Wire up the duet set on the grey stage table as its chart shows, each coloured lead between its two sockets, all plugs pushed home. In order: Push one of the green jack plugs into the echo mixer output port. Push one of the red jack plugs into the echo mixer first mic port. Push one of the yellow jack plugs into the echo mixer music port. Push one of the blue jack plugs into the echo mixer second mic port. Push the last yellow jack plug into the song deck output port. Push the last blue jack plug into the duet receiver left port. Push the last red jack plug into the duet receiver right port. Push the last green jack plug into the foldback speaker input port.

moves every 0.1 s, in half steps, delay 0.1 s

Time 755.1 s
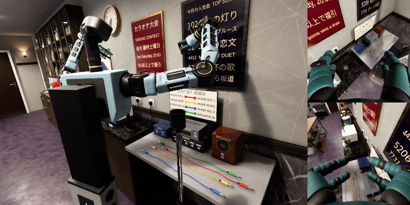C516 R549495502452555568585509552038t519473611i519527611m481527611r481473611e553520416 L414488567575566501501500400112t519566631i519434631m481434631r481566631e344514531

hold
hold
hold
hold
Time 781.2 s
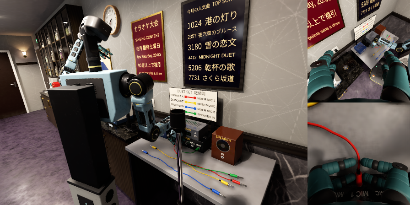C516 R532658502501600501433499574012t519485608i519514608m481515608r481484608e488594439 L413488566575566501501500400112t519566631i519434631m481434631r481566631e344514531

Rt500497501i500504501m500503501r500497501
hold
R501496498t500495501i500505501m500505501r500495501
R496476493t500493503i500507503m500507503r500493503
R488456487503496497500
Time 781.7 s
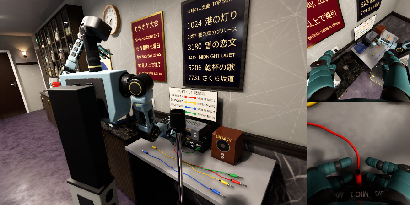C516 R532658502501600501433500574025t519479609i519521609m481521609r481479609e488594439 L413488566575566501501500400112t519566631i519434631m481434631r481566631e345514531

R465446476515480486500
R444448467528460474500t500499500e428510397
R422456463540440465500m500501500r500499500
R412464463546426461500
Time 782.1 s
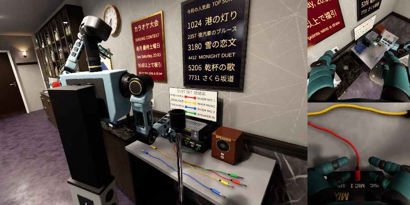C516 R530652501504600505429499571037t519473612i519527612m481526612r481473612e483596432 L413488567575566501501500400112t519566631i519434631m481434631r481566631e345514531

R412472473542414464500
R418478486533406469500
R428486502520400472500
R438492514506400474500e561490443
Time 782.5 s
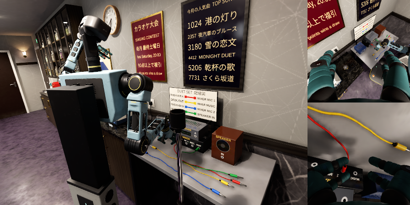C516 R516646496517593533406505534038t519473612i519527612m481527612r481473612e475594408 L413488566575566501501500400112t519566631i519434631m481434631r481566631e345514531

R442500517492402479500e573498479
R445506519483406484500e577506511
R443514513468412490500e575512542
R442518507455418495500e568514569
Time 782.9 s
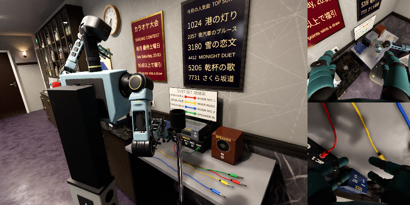C516 R507646499509591540403517483038t519473612i519527612m481527612r481473612e485593402 L413488566575566501501500400112t519566631i519434631m481434631r481566631e345514532

R447522502446428498500e554514589
R452522498444438498500
R462518498452452498500
R472510497462464498500
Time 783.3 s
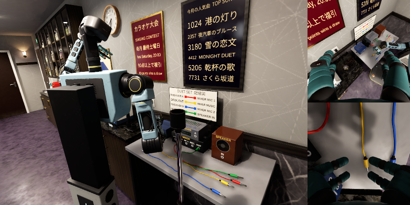C516 R498649500500598518418510443038t519473612i519527612m481527612r481473612e494595413 L413488566575566501501500400112t519566631i519434631m481434631r481566631e345514532

R485506498477478498500
hold
R497500497494496500500
hold
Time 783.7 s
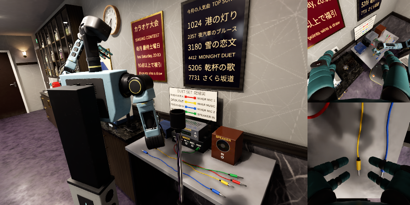C516 R494651499500600501428501430038t519473612i519527612m481527612r481473612e496596422 L413488566575566501501500400112t519566631i519434631m481434631r481566631e345514531

hold
hold
R504526499t500503498i500498498m500498498r500502498
R506552498
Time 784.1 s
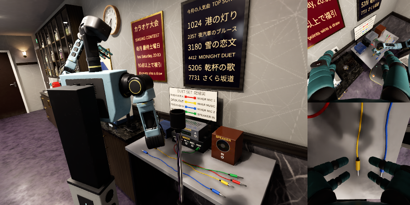C516 R494651499500600500429500430038t519473612i519527612m481527612r481473612e496596422 L413488566575566501501500400112t519566631i519434631m481434631r481566631e345514531

R508568498i500498498m500498498r500503498
R506566498t500503499i500497499m500497499r500503499
R503552497t500503499i500497499m500497499r500504499
R501538498t500506499i500497499m500497499
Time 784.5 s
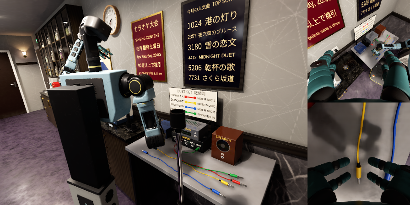C516 R495659499500600500429500430032t519476610i519525610m481525610r481475610e496596423 L413488566575566501501500400112t519566631i519434631m481434631r481566631e345514531

R501522498i500494499m500494499r500506499
Rt500505500
Rt500505500i500495500m500495500r500505500
Rt500505500i500495500m500495500r500505500
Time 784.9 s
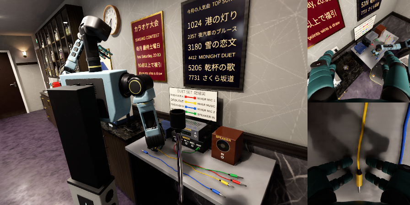C516 R495664499500600500429500430021t519482609i519520609m481520609r481481609e496596424 L413488566575566501501500400112t519566631i519434631m481434631r481566631e345514531

Rt500505500i500495500m500495500r500505500
Rt500504501i500496501m500496501r500504501
Rt500504501i500496501m500496501r500504501
Rt500504501i500496501m500498501r500504501
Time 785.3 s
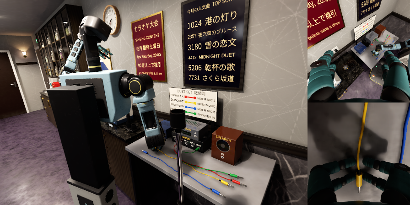C516 R495664499500600500429500430010t519488608i519514608m481515608r481486608e496596424 L413488566575566501501500400112t519566631i519434631m481434631r481566631e345514532

Rt500505500i500495500m500501500r500499500
Rt500505500i500495500
Rt500505500i500495500
Rt500505500i500495500
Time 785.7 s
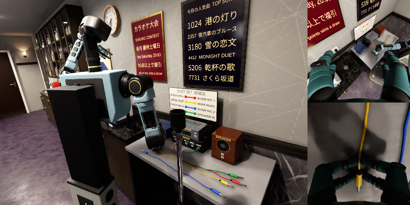C516 R495664499500600500429500430000t519493609i519510609m481514609r481487609e496596424 L413488566575566501501500400112t519566631i519434631m481434631r481566631e345514532

Rt500501500i500497500
Rt500506495i500491493m500490494r500510494
Rt500511489i500483484m500482486r500518486
Rt500515485i500478477m500478480r500522480
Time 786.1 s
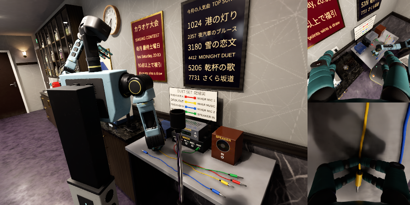C516 R495664499500600500429500430000t519494610i519509610m481515609r481486609e496596424 L413488566575566501501500400112t519566631i519434631m481434631r481566631e345514532

Ri500479479m500480481r500520481
R501492496t500514487i500480480r500519482
R501468496e495500495
R505442497504510501500
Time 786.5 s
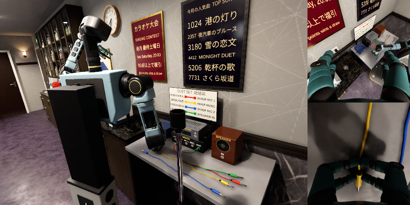C516 R495664499500600500429500430000t519496608i519507608m481512607r481489607e496596424 L413488566575566501501500400112t519566631i519434631m481434631r481566631e345514532

R514418496511532501500
R523410494519558501500m500481482
R533414493521580503500
R540430494521596503500e450502468
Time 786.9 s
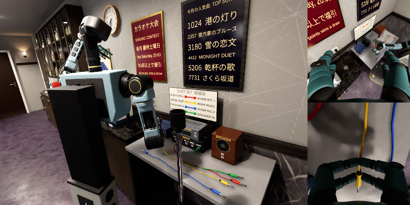C516 R496654499499600505421502439000t519496608i519507608m481511607r481489607e495596420 L413488566575566501501500400112t519566631i519434631m481434631r481566631e345514531

R542452495516604504500e441504487
R542474495510608506500e435504505
R543492497504610509500e437502521
R541508500498610509500e441500536
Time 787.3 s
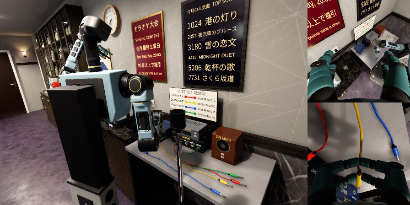C516 R502645499502599514401504486000t519496608i519507608m481511607r481489607e487596416 L413488566575566501501500400112t519566631i519434631m481434631r481566631e345514531

R542524501492608510500e452498554
R540538504484604510500e464498569
R536548505480594511500
R534550510480576511500
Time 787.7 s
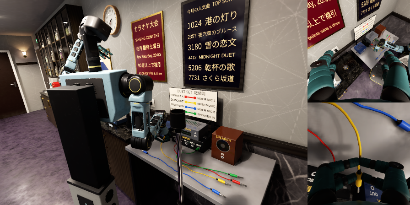C516 R509648499503599510409499542000t519496608i519507608m481511607r481489607e479596423 L413488566575566501501500400112t519566631i519434631m481434631r481566631e345514531

R531546515487550507500
R527536516
R520522511
R512510505500504500500
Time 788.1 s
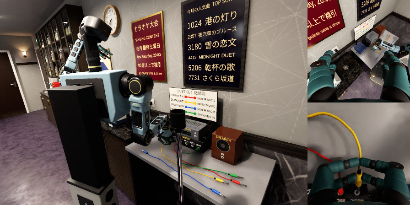C516 R514655502500600500428500570000t519496608i519507608m481511607r481489607e479596433 L413488567575566501501500400112t519566631i519434631m481434631r481566631e345514531

R504502501
hold
hold
R512506505500496500500
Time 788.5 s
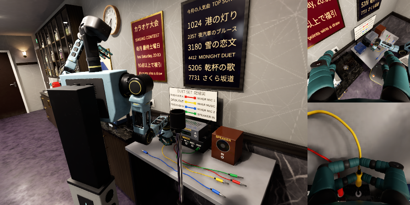C516 R515656502500600500429500571000t519496608i519507608m481511607r481489607e480595434 L413488566575566501501500400112t519566631i519434631m481434631r481566631e345514531

R521512511501490498500
R527512518
R528508520
R526502520
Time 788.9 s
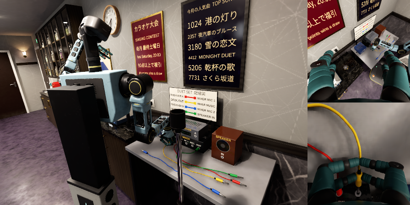C516 R517658504501600500427500568000t519496608i519507608m481511607r481489607e482595436 L413488566575566501501500400112t519566631i519434631m481434631r481566631e345514531

R526500522
R526500522
R527498524
R529498525
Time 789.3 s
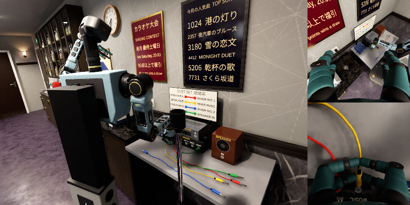C516 R521658508501600500426500568000t519496608i519507608m481511607r481489607e486595439 L413488566575566501501500400112t519566631i519434631m481434631r481566631e345514531

R527500524
R524498521
hold
R508498506
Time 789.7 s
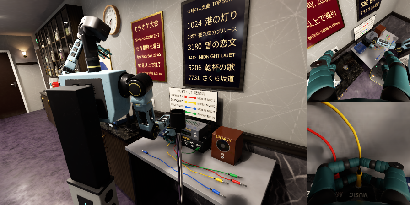C516 R524658511501600501426500568000t519496608i519507608m481511607r481489607e489594443 L413488566575566501501500400112t519566631i519434631m481434631r481566631e345514532

R501498498
R499498496
R499498496
R499498496
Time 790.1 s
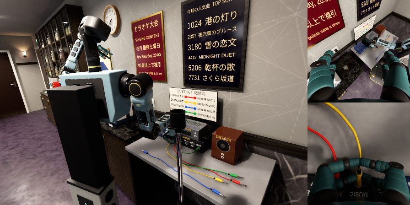C516 R524658511501600501426500568000t519496608i519507608m481511607r481489607e489594443 L413488566575566501501500400112t519566631i519434631m481434631r481566631e345514532

hold
hold
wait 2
R499500496
hold
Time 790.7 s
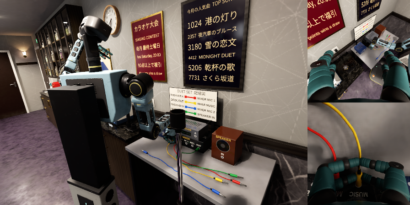C516 R524658511501600501426500568000t519496608i519507608m481511607r481489607e488594442 L413488566575566501501500400112t519566631i519434631m481434631r481566631e345514531

R499500498t500507492i500487487m500486488r500514488
Rt500495498i500500497m500498497r500502497
Rt500487501i500511501m500507502r500493502
R501498498t500485502i500514502m500508502r500491502
Rt500488502m500508502r500491502
Rt500495501i500506501m500505501r500495501
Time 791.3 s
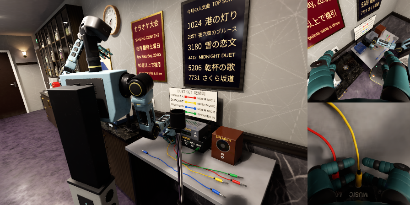C516 R524658511501600501426500568017t519483609i519516608m481517609r481483609e488594442 L413488566575566501501500400112t519566631i519434631m481434631r481566631e345514531

Rm500502500r500499500
hold
Rm500499500
hold
R497488495t500493503i500508503m500507503r500492503
R494466491501498502500
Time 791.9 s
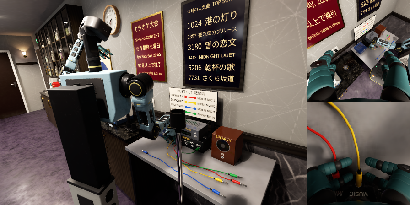C516 R524658511501600501426500568023t519480609i519520609m481520609r481480609e489594442 L413488566575566501501500400112t519566631i519434631m481434631r481566631e345514531

R479450483512488499500t500494502
R459446469530474494500r500497501e450516420
R437452457547456492500
R420460448558444491500m500501500
